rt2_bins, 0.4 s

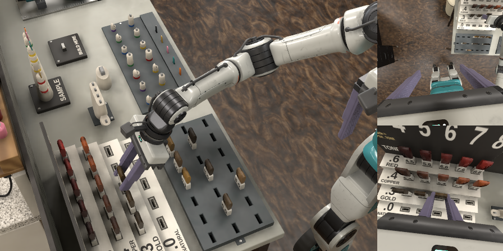R 634 -415 875, 49 -9 -86, -18 -98 0, 33. L 372 12 1297, 0 0 -100, 0 -100 0, 128. Camera 869 206 1991, -33 -48 -81, -83 56 1

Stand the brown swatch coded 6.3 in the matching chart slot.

0 128 128 122 128 128 128 255 128 128 128 128 128 128 0
